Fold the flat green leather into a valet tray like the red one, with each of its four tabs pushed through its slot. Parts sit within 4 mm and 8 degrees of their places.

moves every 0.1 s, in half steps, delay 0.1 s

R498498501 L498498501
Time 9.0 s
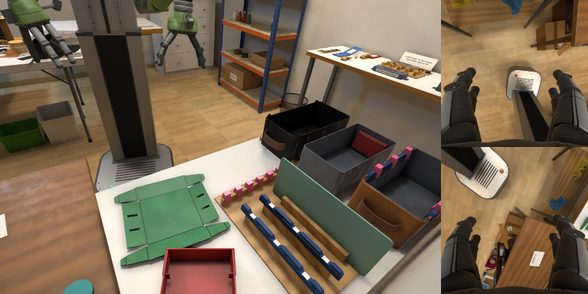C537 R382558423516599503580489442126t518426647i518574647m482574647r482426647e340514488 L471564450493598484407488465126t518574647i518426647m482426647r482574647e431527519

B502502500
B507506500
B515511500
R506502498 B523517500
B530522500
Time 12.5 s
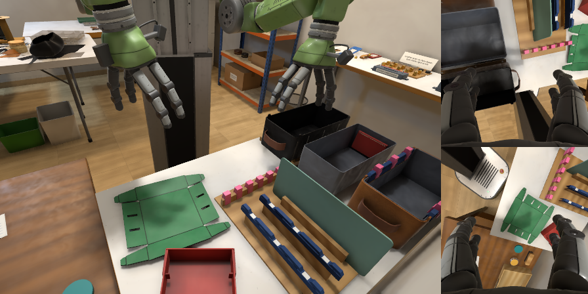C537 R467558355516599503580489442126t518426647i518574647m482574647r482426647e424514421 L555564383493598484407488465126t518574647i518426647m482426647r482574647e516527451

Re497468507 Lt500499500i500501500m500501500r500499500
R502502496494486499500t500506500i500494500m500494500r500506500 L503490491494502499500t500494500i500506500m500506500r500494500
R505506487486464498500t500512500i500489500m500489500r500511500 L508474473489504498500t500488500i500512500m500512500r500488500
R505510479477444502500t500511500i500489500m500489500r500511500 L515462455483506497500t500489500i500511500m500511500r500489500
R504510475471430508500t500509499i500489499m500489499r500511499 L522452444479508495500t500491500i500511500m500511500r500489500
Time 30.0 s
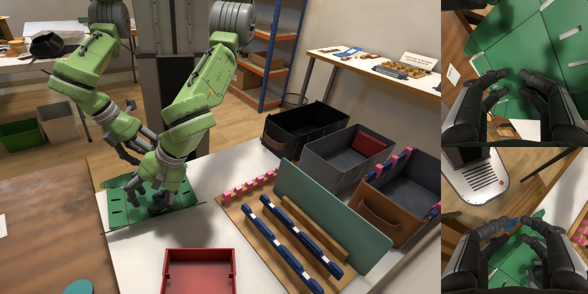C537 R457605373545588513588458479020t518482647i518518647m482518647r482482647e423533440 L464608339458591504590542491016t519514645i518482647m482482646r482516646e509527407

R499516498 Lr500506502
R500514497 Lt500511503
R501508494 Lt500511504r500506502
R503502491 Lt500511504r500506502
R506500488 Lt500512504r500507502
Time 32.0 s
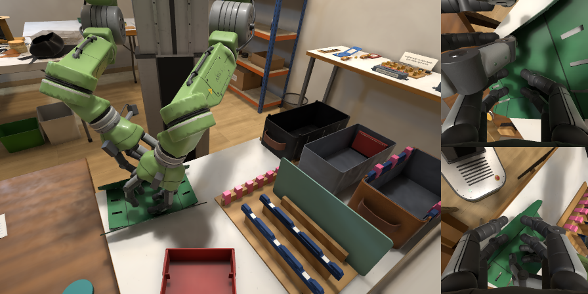C537 R462601360545588513588459478020t518482647i518518647m482518647r482481646e423535427 L463608338458591504590542491019t518518647i518482647m482482646r482519647e509526406

R504502492
R504502492 Lt500513503r500504501
Lt500512503r500503501
R504500495r500507499
R500490503 Lt500511503r500502501
R495480511r500507499
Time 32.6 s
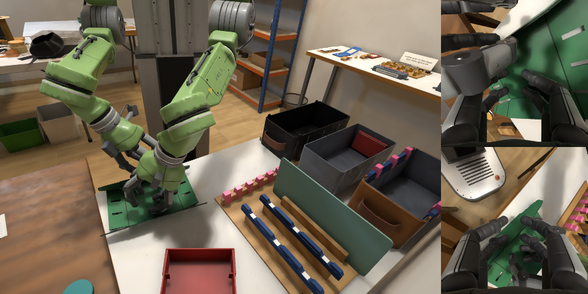C537 R462601360545589513588459478020t518482647i518518647m482518647r482481647e423535427 L463608338458591504590542491020t518518646i518482647m482482646r482520647e509526406

R494472516 Lt501511503
R493468515 L504514509500498500500
R488480504503504500500r500501500 L510502510500488500500r500503501
R483494493507508503500r500496501 L520490511501476502500t500511503
R475500486509512503500r500495501 L535480515503462500500r500501501
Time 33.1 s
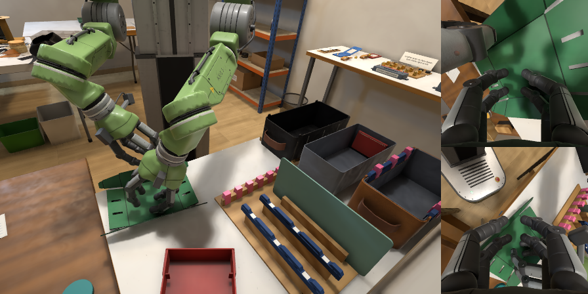C537 R459595362545588513588459476020t518482647i518518647m482518647r482487646e423533431 L464607339458591501591542497022t519521647i518482647m482482646r482520647e510527408

R472500481511514505500 L546474521504452502500t500505501r500498499
R469500480512516506500 L559478532506446505500t500494499r500497499
R466502480513516508500 L567486541510442508500t500491498
R467502477512518506500r500499500 L564490543513440508500t500492498
R471502476513520505500 L557494536515440507500
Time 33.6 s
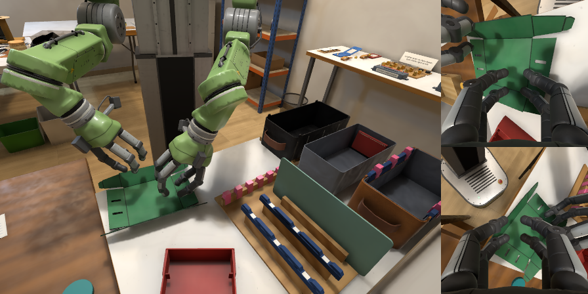C537 R451596356543589516585467459020t518482647i518518647m482518647r482483646e424533423 L479602346457589487579544542022t518521647i518482647m482482646r482519647e517532427

R482506478516522506500e500496478 L540498526520438508500e509508548
R494510477516526506500 L521500517524436510500
R507512478519532506500 L511502512528434509500
R518514480519536506500 L506504508530434511500
R523514481518536505500 L503504508530434511500
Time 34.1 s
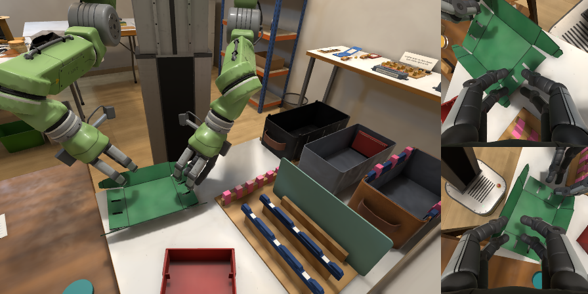C537 R449598349543588520572480434020t518482647i518518647m482518647r482482646e424532414 L487602351460590481535534587020t518519647i518482647m482482646r482518647e519533438

R522514482519536503500 L504502509531434513500
R522514482519536503500 L503502508531434513500
R522514482518534505500 L503502508530434511500
R517510486514528502500 L503502508526444509500
R512508489509520503500 L503502505519458506500
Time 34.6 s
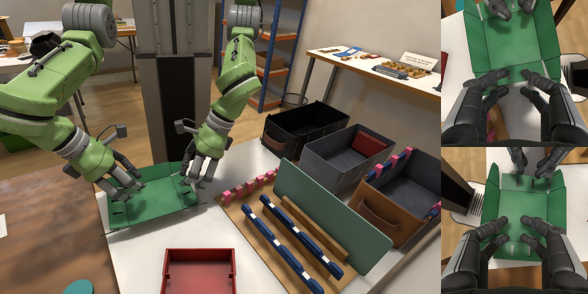C537 R455602344546586521547497412020t518482647i518518647m482518647r482482646e424531407 L488603353461590482474508596020t518519647i518482647m482482646r482518647e519531439

R507504495504512502500 L502502503511476505500
hold
hold
hold
hold
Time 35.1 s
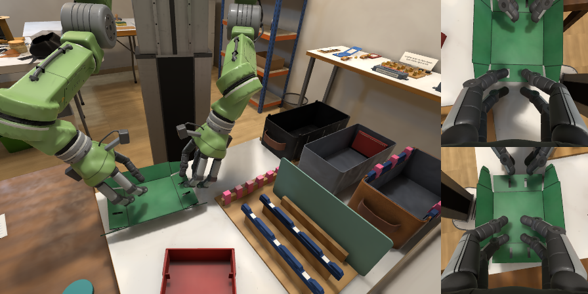C537 R456603343547586520540500409020t518482647i518518647m482518647r482482646e424531405 L488603353461590483460500591020t518519647i518482647m482482646r482518647e519530439

hold
R501498504
hold
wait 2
R500510500 L500508500
R500520497 L500516500500498500500
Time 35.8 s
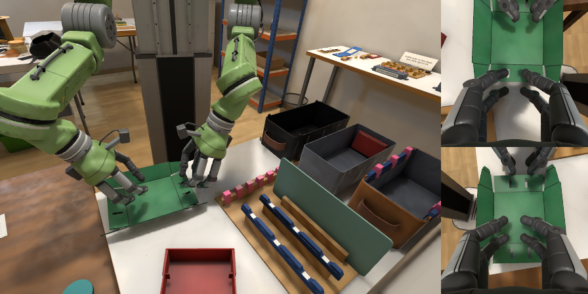C537 R456603343547586520541499409020t518482647i518518647m482518647r482482646e424531406 L488604353461590483460500592020t518519647i518482647m482482646r482518647e519530439

R500524497502500499500 L499520498
R500520497 L499520498
R500516500 L498516501
R500516503 L498510501
L494508499
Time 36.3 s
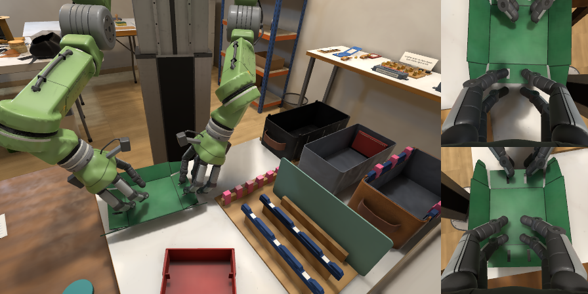C537 R456607342547586521540500409020t518482647i518518647m482516646r482480646e424532403 L488608352461590482459500591020t518519647i518482647m482482646r482518646e519531437

R498516504m500502501r500502501 L491508497502500499500
Rm500502501 L489506495
L491500497m500499501
Rr500503502 L489490495r500502501
Rm500503502 L487478492m500499501r500502501
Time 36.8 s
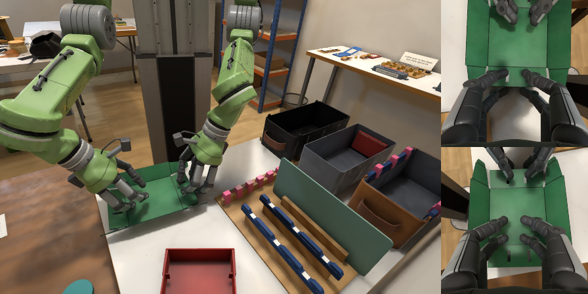C537 R457607342547586521540500408020t518482647i518518647m482517646r482481646e425532403 L486608352462591483459500591020t518519647i518482647m482482646r482517646e519531436

L480470489
Rm500503502 L474470487
Rr500503501 L467478484498500504500r500502501
Rm500504501 L463488482497500509500
L465500481495500513500
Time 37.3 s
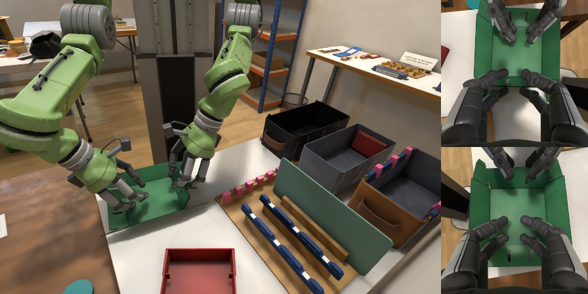C537 R456607342547586521540500409020t518482647i518518647m482517646r482481647e425532402 L481601350460590482459500591020t518519647i518482647m482482647r482517646e518530435

L469506483493500515500r500502501
L475510486493500515500
L479516488493500515500
Rm500504502 L484520491493500515500
R500514503 L492520496495500513500
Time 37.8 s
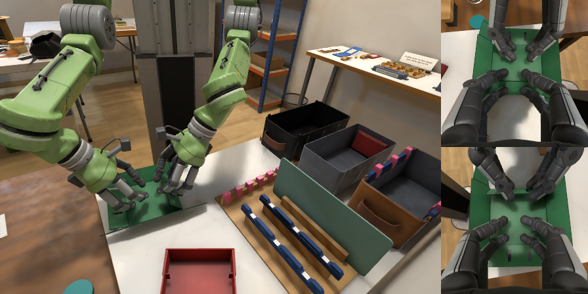C537 R456607342547586521540500409020t518482647i518518647m482518646r482482646e425532402 L473603346449583477459500591020t518519647i518482647m482482647r482519647e517531433

R497498502500498503500 L496514498r500501500
R489482498497498507500 L499508498
R468476486495500506500r500501500
R448484478496500508500m500498499r500499499
R444498478496500508500 Lr500499500
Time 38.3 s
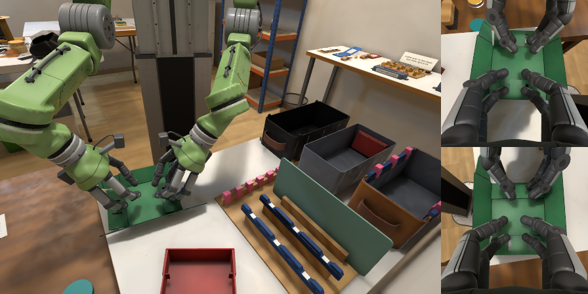C537 R451604340543588519541500409020t518482647i518518647m482521648r482484647e424531404 L473606345445580476459500591020t518519647i518482647m482482647r482520647e518532433

R447508481496500508500r500498500
R466516487 Lr500499500
R487520495r500499500
R497518500 Lm500501499
R501512502 L500502503r500499499
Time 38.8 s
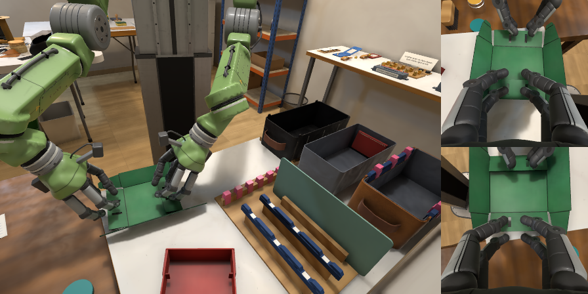C537 R442608336539590518541500409020t518482647i518518647m482519647r482482647e422531399 L473606345445580476459500591020t518519647i518482647m482482647r482519647e518532434

R505508507 L498512501498500501500
R509506509 L497522500498500504500r500499500
R511504509 Lm500499501
R511500505 L498518501
R512490504
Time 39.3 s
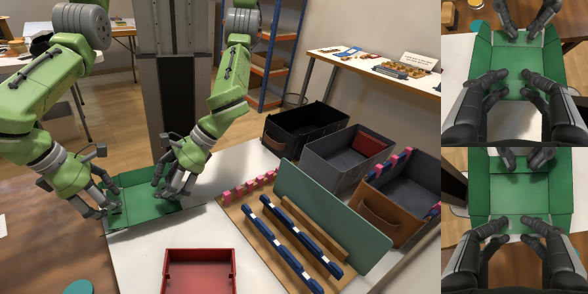C537 R443608337538591517541500409020t518482647i518518647m482518646r482483646e423531400 L472606345444579475459500591020t518519647i518482647m482484646r482518645e518532433

R517478507r500498501 Lr500499503
R524474513 Lm500497502
R529474514 Lm500496502
R536482516504500495500
R536492516506500491500 L498516501r500500503
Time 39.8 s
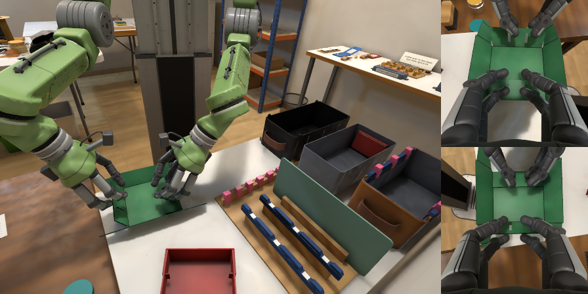C537 R447601339539591517541499409020t518482647i518518647m482518646r482483646e424530403 L472606345444579475459500591020t518519647i518482647m482484646r482518645e518532433

R534500513507498485500 L501506502499500498500m500495501
R530506511507498485500 L504496502500500497500m500495501r500500503
R524512510507500485500 L504494502500500497500m500496501r500501502
R521516510507500485500 L501494502499500496500
R516518509507500485500 Lm500501500
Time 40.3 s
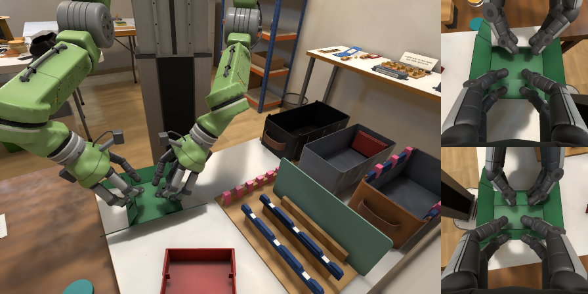C537 R455603342549584523541500409020t518482647i518518647m482518647r482481647e424530403 L473605345446581476459499591020t518518647i518482647m482479647r482518648e518532433

R510520508505500487500 Lm500503499r500501500
R505524507503502491500
R503524505 Lr500502500
R502520506 Lr500502500
Rm500502501r500502501 Lr500503500
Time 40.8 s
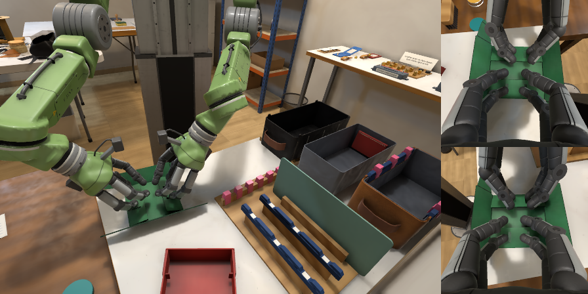C537 R457606343556579525541500409020t518482647i518518647m482517646r482480646e424531399 L473605346447581476459500591020t518519647i518482647m482482647r482517647e518532434

R502518506502498499500 L500502497r500503500
Lr500503500
R502518506502500499500 Lr500503500
R502516506m500502502r500503502
R501504504500500503500
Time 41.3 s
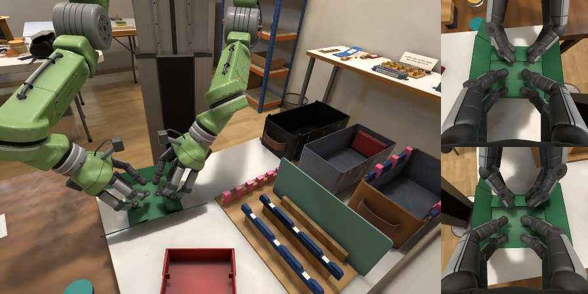C537 R457606343556579525541500409020t518482647i518518647m482517646r482480646e424531399 L473605346447581476459500591020t518518647i518482647m482482647r482518647e518532433

R498490504497500507500 L500498500
R493482500494498509500m500502501 L504490502504500495500
R488474496492498513500 L509478506506500488500
R478472493491500518500m500500499 L520472511506500481500
R473472492492500520500m500499499r500499499 L529472514508500480500
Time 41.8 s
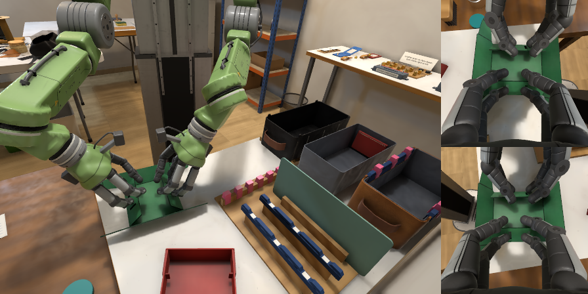C537 R455602342548585522541500409020t518482647i518518647m482520648r482483648e424530403 L475602346452585479459500591020t518518647i518482647m482482647r482520647e518531434

R481474494493500515500 L526470513506502484500r500499500
R496480498496500508500m500499500 L521470502502506489500r500498500
R507482503497500509500 L528480491496518491500
R512482504495500513500 L540488477486534490500
R519488503491500518500 L548494471482544491500
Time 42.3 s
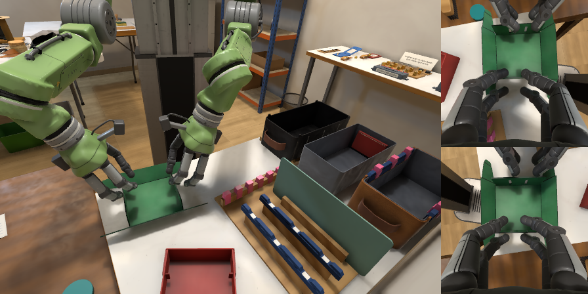C537 R452596340537591517541500409020t518482647i518518647m482518647r482482647e425529406 L483596346461591483469505595020t518518647i518482647m482482647r482518647e518528434

R528494505489500522500 L551498472482546491500
R529500507490500521500 L548498474482542491500
R523502506493500517500 L538498478485534493500
R512502504495500511500 L524498488491520497500
L508500497
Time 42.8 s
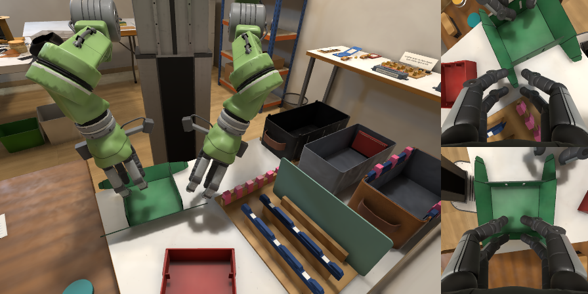C537 R458596341520598509541500409020t518482647i518518647m482518647r482482647e427529410 L495595339461591483506521598020t518518647i518482647m482482647r482518647e519528427

hold
hold
hold
hold
R501498502t500495501i500505501m500504501r500495501
Rt500474504i500526504m500525504r500474504
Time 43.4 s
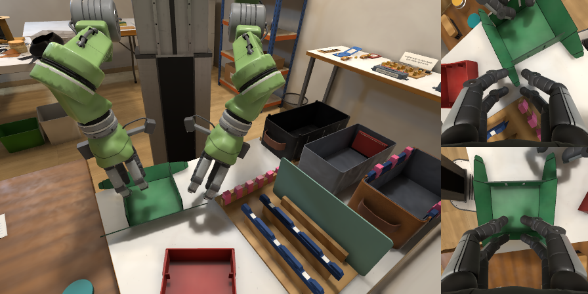C537 R458596341519598509541500409020t518482647i518518647m482518647r482482647e427529410 L495595339461591483507522597020t518518647i518482647m482482647r482518647e520529427

Rt500446499i500556498m500556498r500443498
Rt500435486i500566488m500566488r500434488
Rt500448479i500559477m500559477r500441477
Rt500469481i500535481
Rm500517488
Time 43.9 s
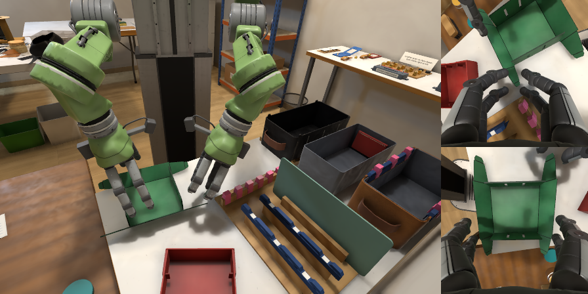C537 R458596341519598509541500409126t518413638i518586640m482585640r482414640e427529410 L495595339461591483507522597020t518518647i518482647m482482647r482518647e520529427

Rt500490492
Rt500496495
Rt500498498
R500502503t500499499 Lt500497500i500503500m500503500r500497500
R500514500 Lt500495500i500505500m500505500r500494500
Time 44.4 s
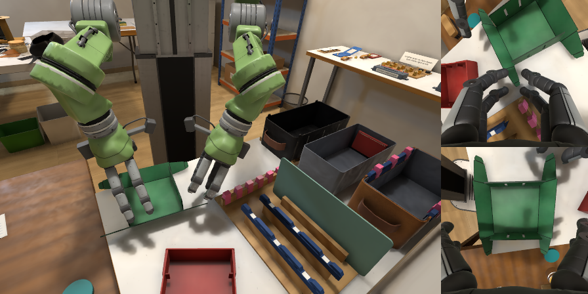C537 R458596341519598509541500409126t518400628i518602629m482601629r482398629e427529410 L495595339461591483507522597020t518518647i518482647m482482647r482518647e520529427

R500526500 Lt500495500i500505500m500505500
R500534500 Lt500495500i500505500m500505500r500495500
R499538498 Lt500496499i500506498m500506498r500494498
R500536500 Lt500488495i500517493m500517493r500483492
R501532502 Lt500497499i500504499m500504499r500496499
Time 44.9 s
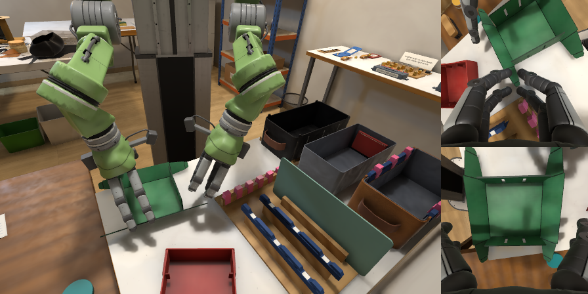C537 R458604341519598509541500409126t518399627i518602629m482601629r482398629e427530409 L495595339461591483507522597006t518511646i518489646m482489646r482511647e520529427

R501526502 Lt500494497i500509496m500509496r500491496
R500520503 Lt500503502i500495502m500496502r500504502
R498510501 Li500495502r500504502
hold
hold
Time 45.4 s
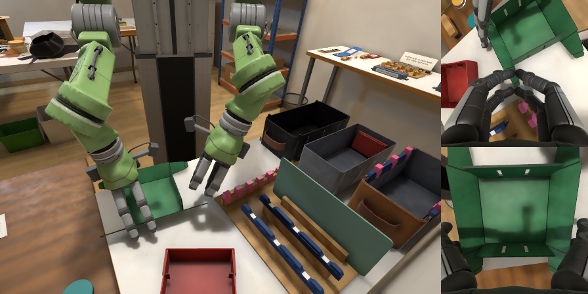C537 R458610340519598509541500409126t518399627i518602629m482601629r482398629e427532408 L495595339461591483507522597001t518509646i518492645m482491646r482508646e520529427

hold
R501496502t500506505i500494504m500493504r500507504
R501494502t500511509i500488507m500487508r500513508
R500490503t500512510i500488508m500487509r500513509
R500490503t500512509i500489507m500503498r500497498
R501490502t500512508i500490507
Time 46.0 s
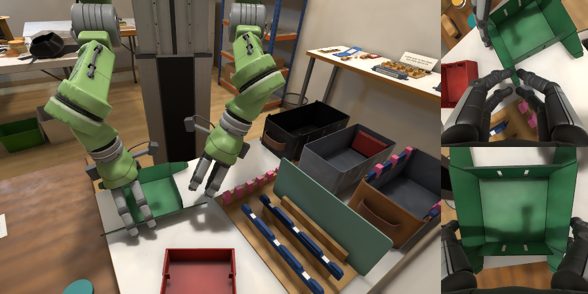C537 R458609340519598509541500409126t518409635i518592635m482593635r482407635e427531408 L495595339461591483507522597004t518510647i518490646m482490646r482510647e520529427

R501490502t500501501i500497502m500502499r500498498
R501490502t500506502i500484507m500486508r500515508
R501492502t500515505i500470509m500470514r500530514
R498492501t500526508i500458510m500460515r500540515
R500494503t500522506i500467506m500467509r500532509
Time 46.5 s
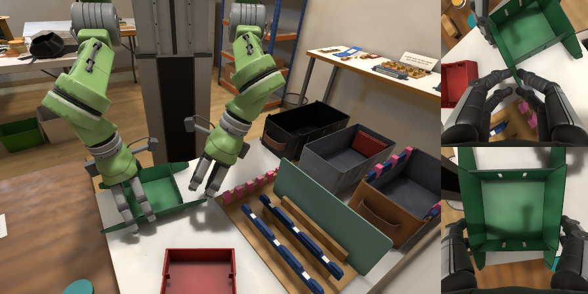C537 R458607340519598509541500409126t518420642i518576644m482583640r482417640e427531409 L495595339461591483507522597004t518510647i518490646m482490646r482510647e520529426

R500498503t500532508i500462505m500460506r500538507
Rt500529507i500461504
Rt500529506m500465504 L500502500
R501504502m500464503 L500506500
Rm500463503 L500508497500502497500
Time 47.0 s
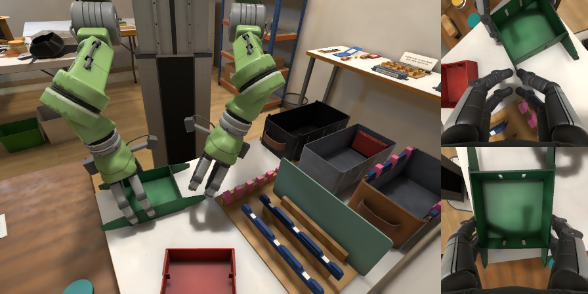C537 R458605341519598509541500409116t518432649i518564649m482565648r482433647e427531408 L495595339461590483507522597004t518510647i518490646m482490646r482510647e520529426

Rm500462503r500533504 L500506497
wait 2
Ri500461502m500460502
hold
L500502500
L501514502
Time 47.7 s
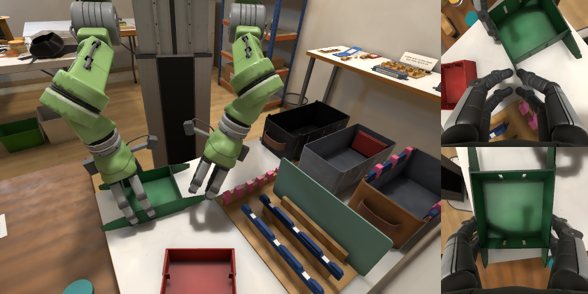C537 R458605341519598509541500409116t518432649i518565649m482565648r482433647e427531408 L495597339462591483508521597004t518510647i518490646m482490646r482510647e519529425

Ri500462502m500459502r500532504 L502524503498500501500
L502530503
Rm500458502 L502530503
L501526502
L500520503501498502500
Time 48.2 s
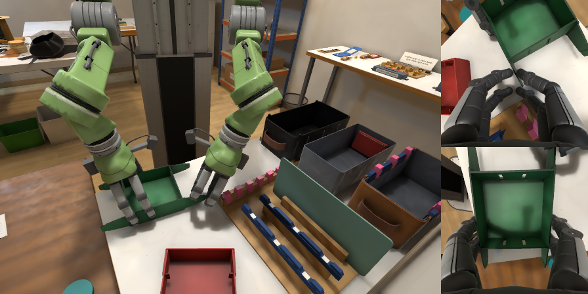C537 R458605341519598509541500409116t518432649i518564649m482565648r482433647e427531408 L496603339462591483508522597004t518510647i518490646m482490646r482510647e520530425

Rt500527504i500463502m500456502 L497510502505488504500
L497502502508478504500
L498500504511472505500
L499500506513468505500
L499500506515466507500r500501500
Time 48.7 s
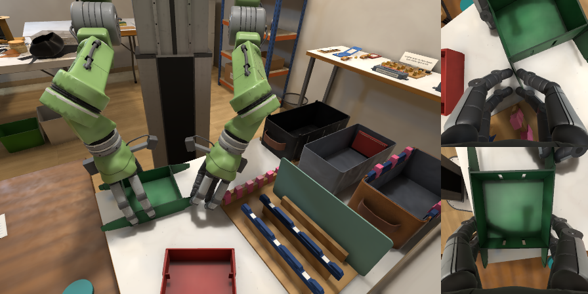C537 R458605340519598509541500409116t518432648i518564649m482564649r482432647e427531408 L495606339461590482493516598005t519511647i518489646m482490646r482510647e520530425

L498500504515468507500
L498498504513470505500
L497498502511474505500t500499499
L497500502508478504500t500498499
Ri500464502m500455501r500532504 L497500502508480504500
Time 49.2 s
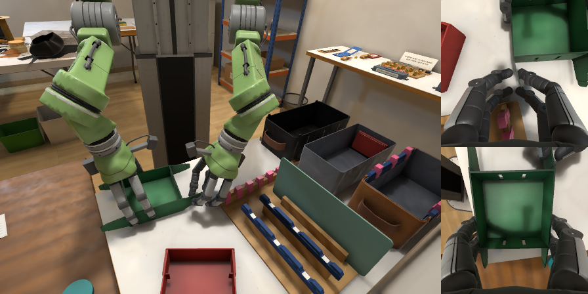C537 R458605340519598509541500409116t518432648i518564649m482564649r482432647e427531408 L495606340461591483465503594006t518512647i518489646m482490646r482510646e520529425

L494500502507484503500r500502500
L493500500505488504500t500497499
L493498500502492506500
L493496500499496508500
L494494499490504514500r500501501
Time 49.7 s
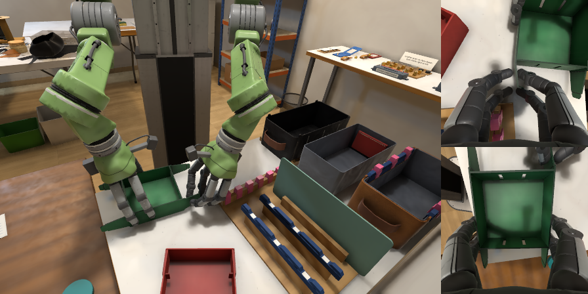C537 R458605340519598509541500409116t518432648i518564649m482564649r482432647e427531408 L493607341460590482453496588005t518511647i518489646m482490646r482511646e519529426

L494492499484512519500
L496492501480514524500
L497492500480512524500t500501500
Ri500465502 L498496501486508515500
Lr500499500
